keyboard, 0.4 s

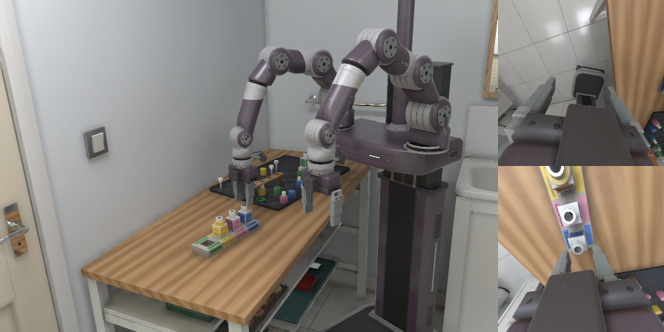R -49 628 1488, -2 100 -1, -74 -1 68, 44. L 166 530 1127, 0 100 0, -58 0 82, 94. Base. Camera 742, -2 32 95, 100 5 0

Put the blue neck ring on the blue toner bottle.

R> d12 r17 w102 e25 z8 L> w1
